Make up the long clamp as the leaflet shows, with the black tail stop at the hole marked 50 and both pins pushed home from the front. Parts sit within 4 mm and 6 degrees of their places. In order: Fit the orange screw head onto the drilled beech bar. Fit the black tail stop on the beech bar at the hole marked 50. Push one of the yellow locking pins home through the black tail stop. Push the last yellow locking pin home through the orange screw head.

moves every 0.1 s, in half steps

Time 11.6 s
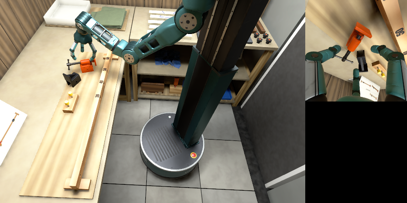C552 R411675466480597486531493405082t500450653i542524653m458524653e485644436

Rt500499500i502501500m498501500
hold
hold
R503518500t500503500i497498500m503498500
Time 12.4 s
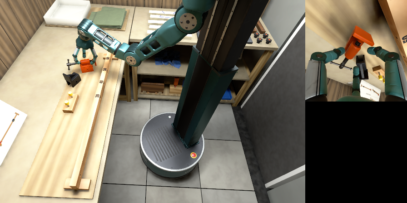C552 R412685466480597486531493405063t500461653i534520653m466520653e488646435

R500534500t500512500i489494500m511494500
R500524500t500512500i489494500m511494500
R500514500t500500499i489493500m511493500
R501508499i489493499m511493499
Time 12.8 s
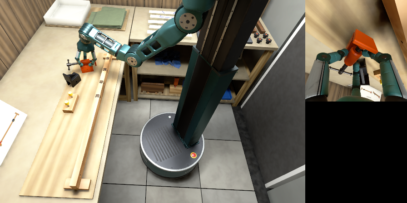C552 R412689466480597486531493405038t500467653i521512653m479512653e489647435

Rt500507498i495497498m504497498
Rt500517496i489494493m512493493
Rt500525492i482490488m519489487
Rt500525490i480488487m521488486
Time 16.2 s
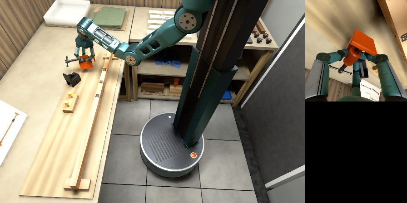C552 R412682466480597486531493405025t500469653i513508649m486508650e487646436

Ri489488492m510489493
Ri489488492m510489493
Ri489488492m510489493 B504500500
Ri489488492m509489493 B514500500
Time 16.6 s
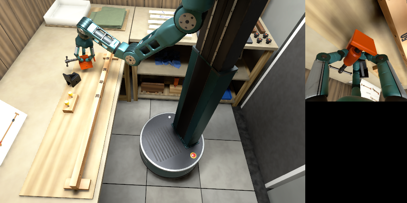C552 R411681466480597486531493405026t500469653i513508649m486508650e487646435

Ri489488492m509489494 B524500500
Ri490488492m509489494 B524500502
Ri490488492m509489494
Ri490488492m509489494
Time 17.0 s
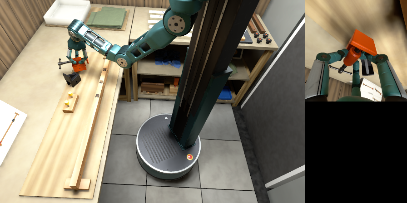C552 R402683461481597486532493405026t500469653i513508649m486508650e480646432

Ri490488493m509489494
Ri490488493m509489494
Ri490488493m508489494
Ri490488492m508489494
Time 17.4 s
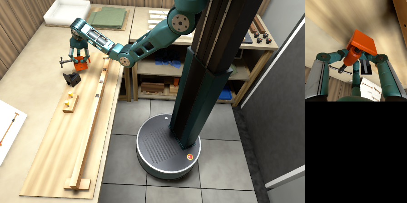C552 R404681463480597486531493405026t500469653i514508650m486508650e480646432

Ri490488492m508489494
Ri490488492m508489494
Ri490488492m508489494
Ri491488493m508489495
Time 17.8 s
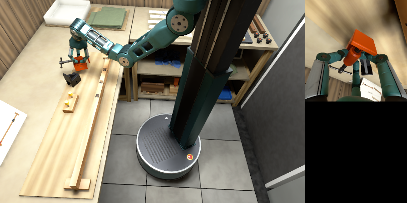C552 R404682463480597486531493405026t500469653i514508650m486508650e480646432

Ri491488493m508489495
R507488493501498501500i491488493m508489495
R522470482503494503500i491488493m508489494
R537456469502490504500i491488493m508489494
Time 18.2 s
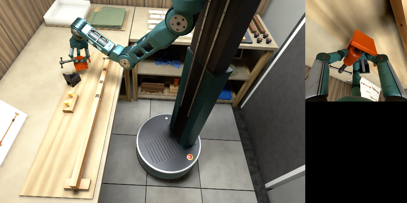C552 R407678460479597486534494406026t500469653i514508650m486508650e481648431

R543450455502486504500i491488493m508489494
R542454439500482503500i491488493m508489494
R540460423500480503500i491488493m507489494
R537470409499478501500i491488493m507489494
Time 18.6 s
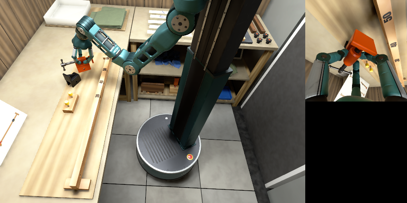C552 R415670446479596484546495411026t500469653i514508650m486508650e486652426

R533478398500476500500i492488493m507489494
R531482388500474500500i492488493m507490494
R530486378499472499500i492488493m507490495
R526488373499472499500i492488493m507490495
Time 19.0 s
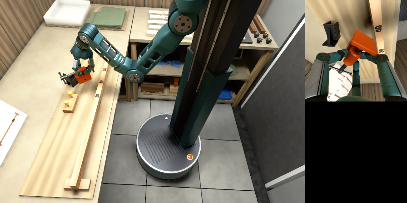C552 R422668422482596480562495422026t500469653i514508650m486508650e490656417

R526490370499472499500i492488493m507490495
R526492370499472499500i492488494m507490495
R526492367499470499500i492488494m507490495
R525492366497470500500i492487494m507490495
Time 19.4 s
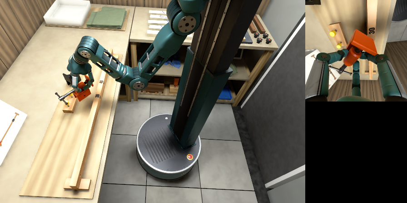C552 R427667394488596477577494436026t500469653i514508650m486508650e493658406

R525492366497470500500i492487493m507490495
R525492369500470500500i492487493m507490495
R525490369500472500500i492487493m507490495
R525490369499472501500i492487493m507490495
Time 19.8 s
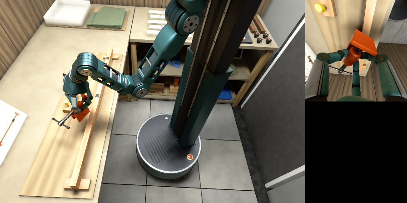C552 R432666365493596475589494454026t500469653i514508650m486508650e494656394

R526492370499472501500i493487493m507490495
R528494371499472501500i493487494m507490495
R525492374499472504500i493487494m507490495
R525492380499474507500i493487494m507490495
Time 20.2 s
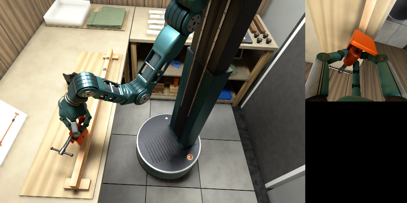C552 R438666338497597474596495473026t500469653i514508650m486508650e495653382

R527494384501476511500i493487494m507490495
R526496391501476514500i493487494m507490495
R524500400499478518500i493487494m507490495
R520504413500480521500i493487494m507490495
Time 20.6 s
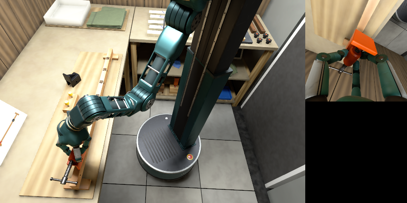C552 R443667315492596474599506490026t500469653i514508650m486508650e499650371

R519510428500482524500i493487493m507490495
R513508453498488520500i493487493m507490495
R506504481i493487494m508490495
R499498499499500504500i493487494m508490495
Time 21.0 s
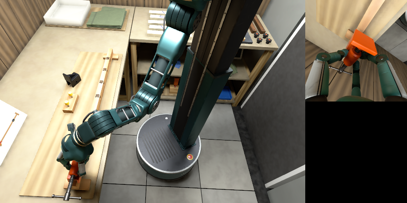C552 R445670306484595473599516497026t500469653i514508650m486508650e504650368

Ri493487494m508490495
R499494504499500501500i493487494m508490495
Ri493487494m508490495
Ri493487494m508490495
R500494503i493487493m508490494
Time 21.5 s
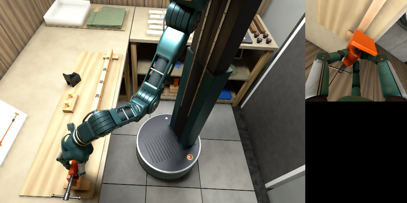C552 R445670306484595473599516497026t500469653i514508650m486508650e504650369

R499498504499500501500i493487493m508490494
R497504506i493487493m508490494
R497504506499500501500i493487494m507490495
R499504504i493487494m507490495
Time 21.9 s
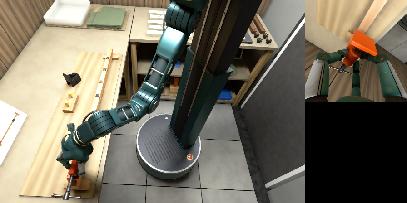C552 R444672307484595473599516497026t500469653i514508649m486508650e504651370

R500504503499500501500i493487494m507490495
R501506501i493487494m507490495
R499504501i493487494m507490495
R497500503i493487494m507490495
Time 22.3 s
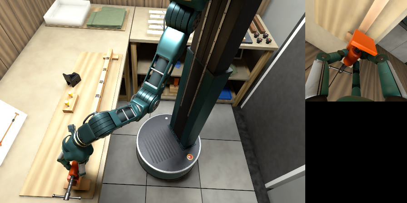C552 R444674307483595472599516497026t500469653i514508650m486508650e505652371

R496496502i493487494m507490495
R496494502i493487494m507490495
R496494502499500499500i493487494m507490495
R494498503498500496500i493487494m508490495
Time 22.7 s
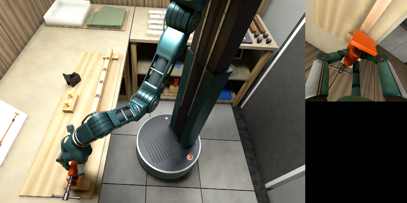C552 R443675307484595472599516497026t500469653i514508650m486508650e504651371

R493502502500500492500i493487494m507490495
R490502502501500487500i493487494m507490495
R487500502499500486500i493487494m507490495
R490502502499500486500i493487494m507490495
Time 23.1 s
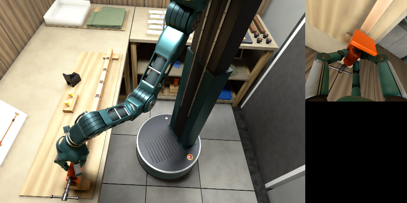C552 R441676307493596472600506497026t500469653i514508650m486508650e500649370

R493502502499500489500i493487494m507490495
R496502502498500493500i493487494m507490495
R496504504498500496500i493487494m507490495
R497504503498500496500i493487494m507490495
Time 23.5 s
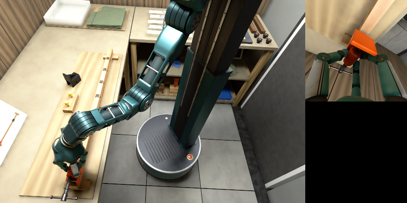C552 R440679307501596472600499497026t500469653i514508650m486508650e497647369

R499504501500500497500i493487494m507490495
R499506501i493487494m507490495
R499506501500500500500i493487494m507490495
R499506501i493487494m507490495
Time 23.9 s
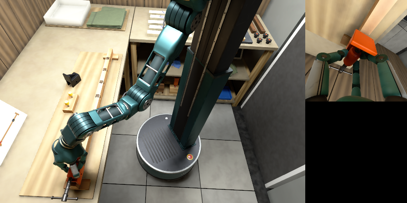C552 R439681307503596472600496497026t500469653i514508650m486508650e497647370

R499506501i493487494m507490495
R500506503i493487494m508490495
R500504503i493487494m507490495
R501500501i493487494m507490495
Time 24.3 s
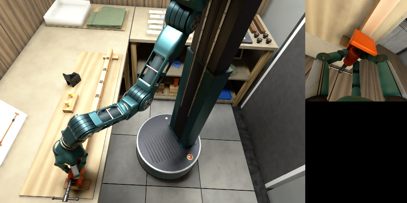C552 R439683307503596472600496497026t500469653i514508650m486508650e497648370

R500498500i493487494m508490495
R500498500500500500500i493487494m508490495
Ri493487494m508490495
Ri493487494m508490495
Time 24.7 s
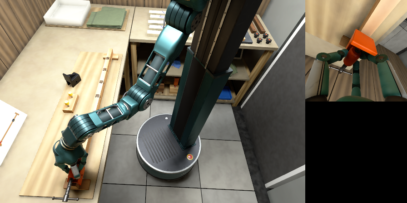C552 R439683307503596472600496497026t500469653i514508650m486508650e497647370

R500496500i493487494m508490495
Ri493487494m508490495
Ri493487494m508490495
Ri493487494m508490495
Ri493487494m508490495
Ri493487494m508490495
Ri493487494m508490495
Ri493487494m508490495
Ri493487494m508490495
R500500500t500518493i495493497m505494497
Rt500503499i499499499m501499499
Rt500499500i501500500m499500500
Rt500499500i501501500m499501500
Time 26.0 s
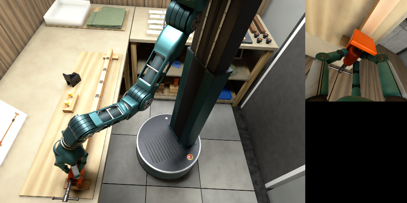C552 R440683307503596472600496497029t500466653i515509650m485509650e497647370

Rt500499499i502501500m498501500
Rt500499499i502501500m497501500
Rt500494500i511506501m489507501
Rt500489500i521512502m479512502
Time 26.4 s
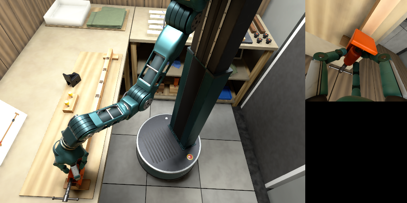C552 R439683307503596472600497497043t500462653i522513651m478513651e497647370

Ri520512501m480512501
Rt500496500i512507501m489506501
R501500501t500501500i504502501
Rt500503500
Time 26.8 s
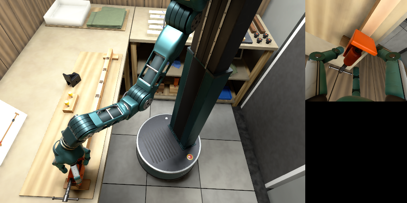C552 R439683307503596472600496497070t500456653i537522652m463521652e497647370

Rt500502500
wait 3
R500490500t500498500i501501500m499501500
R500478500t500493500i506503500m494504500
R500462500499500499500t500488500i511506500m489506500
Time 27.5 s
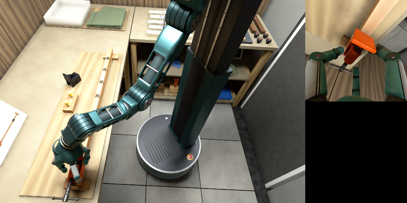C552 R439681307503596472600496497073t500455653i539522653m461522652e497647370

R500452500t500484500i514508500m486508500
R500446500i511506500m489506500
R499446504501502499500
R491454524503508497500
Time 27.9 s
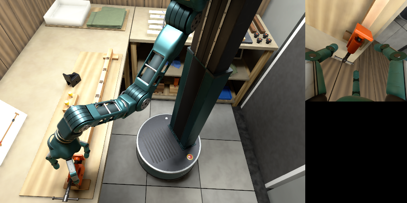C552 R439670307503596471600496497104t500439653i552530653m448530653e494644367

R480466549503516494500
R469476572501522493500
R465484587501526490500
R460494601502530489500
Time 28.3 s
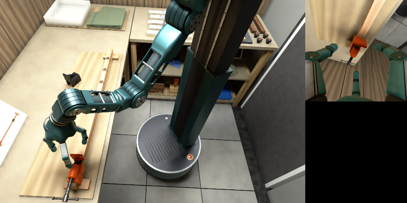C552 R434665321504596472598491482105t500439653i553530653m447531653e490644372

R457498607502534489500
R454502613502536491500
R453504617502536491500
R453506623502536489500
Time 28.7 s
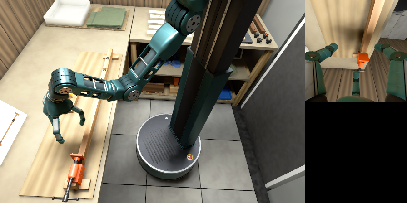C552 R424665345503596472589484457105t500439653i553530653m447531653e484645382

R452506624502536489500
R452508624501538490500
R454508628501538493500
R457508628502538491500
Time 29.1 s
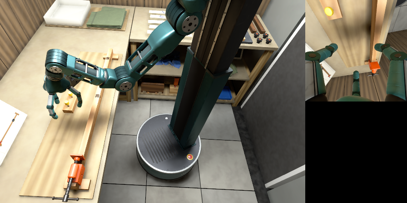C552 R414666372502596471572478434106t500439653i553530653m447531653e477644394

R457508628502538491500
R457510628501538493500
R461510626500538494500
R462510625500538494500
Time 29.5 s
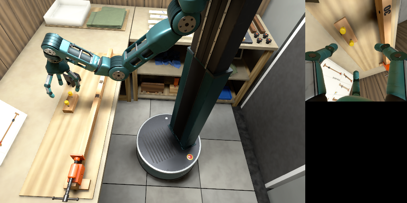C552 R405668400500595470550474417106t500439653i553530653m447531653e471641407

R466512621500538494500
R470514616501536496500
R473514613501534496500
R477516603500532497500
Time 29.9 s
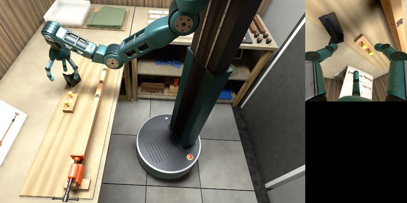C552 R398671425496595470525472407106t500439653i553530653m447531653e466635419

R480518593498530496500
R485520579499526499500
R490516561499520499500
R496512534500512500500
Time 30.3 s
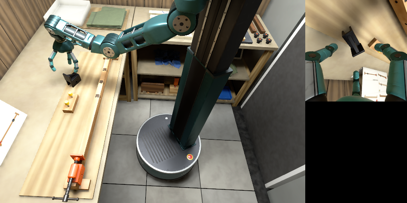C552 R395675442493595469506470405106t500439653i553530653m447531653e463628428

R498504511
hold
hold
hold
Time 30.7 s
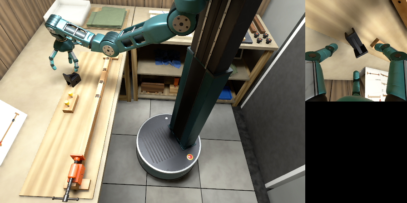C552 R395676443492595470504470405106t500439653i553530653m447531653e463628429

hold
R501502499
hold
hold
hold
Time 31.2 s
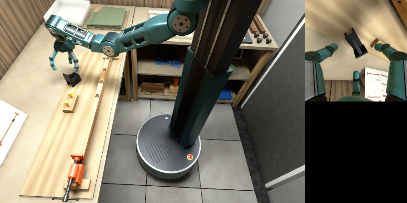C552 R395676443492595470504470405106t500439653i553530653m447531653e463628429

R500526500t500504500i498499500m502499500
R500552500499500499500t500510500i494496500m507496500
R501566499t500512500i490494500m510494500
R499562499i490494500m510494500
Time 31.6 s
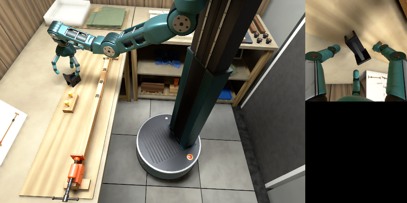C552 R395685443493595469504469405091t500448653i547527653m453527653e464629429

R500558500t500504500i490494500m510494500
R500546500t500506500i490494500m510494500
R500534500t500511500i489494500m510494500
R500524500t500512500i489494500m511494500
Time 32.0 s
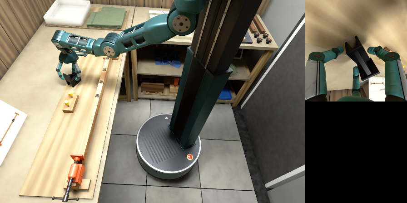C552 R395695443493595469504469405066t500457653i535520653m465520653e464629429

R500514500t500512500i489494500m499500500
R500508500t500513500i500500499
Rt500502499i494497498m505497499
Rt500507497i486492495m515491496
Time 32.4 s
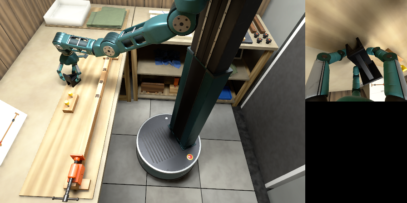C552 R395697443492595469504469405056t500469653i533519653m466520653e464629429

Rt500511495i478487492m522487493
Rt500514494i475486490m522488491
Rt500512495m515491493
hold
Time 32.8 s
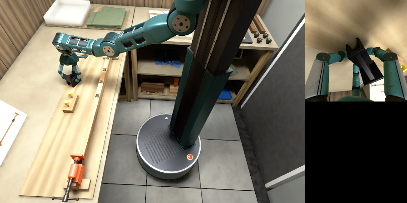C552 R395698443493595469504469405044t500473650i533519653m478513650e464629429

hold
Rt500509497
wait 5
R500490500
R500480500
R500464500
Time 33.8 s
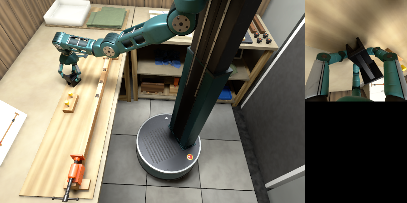C552 R395696443493595469504470405043t500473650i533519653m479512650e464629429

R504452501
R524444509496494502500
R550446519492484500500
R575450525490476502500
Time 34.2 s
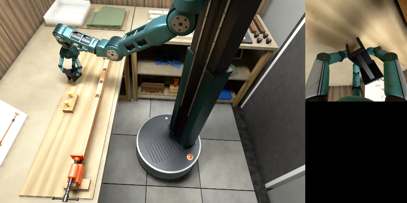C552 R400686445493594467509468406043t500473650i533519653m479512650e468635430

R591454528490474505500
R602458528492470506500
R607460527495468509500
R606468526499470513500
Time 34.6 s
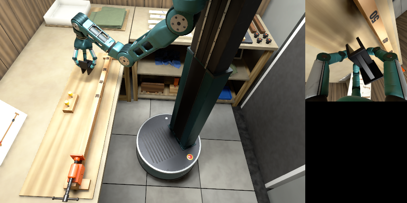C552 R420677450496592462530465411043t500473650i533519653m479512650e482647434

R602480525501472517500
R589496521501474520500
R572508516501478520500
R542510511501488511500
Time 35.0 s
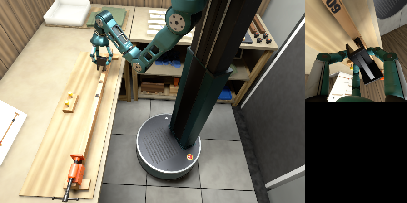C552 R439676455490592462550472418043t500474650i534519653m479512649e498657434

R514504505
R499500501500500500500
hold
R501498499499500499500
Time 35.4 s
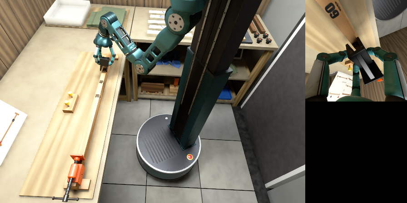C552 R440677455489592462552473419043t500474650i534519653m479512649e501658434

hold
R501498501
R500502503
R499506501501500499500
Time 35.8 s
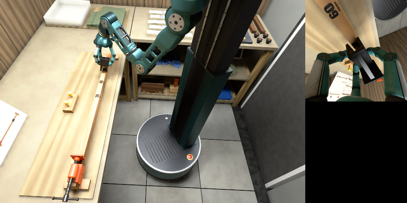C552 R440677455489592462552473419043t500474650i534519653m479512649e501658434

R500508500503500500500
R501508501
R501508501
R501508501
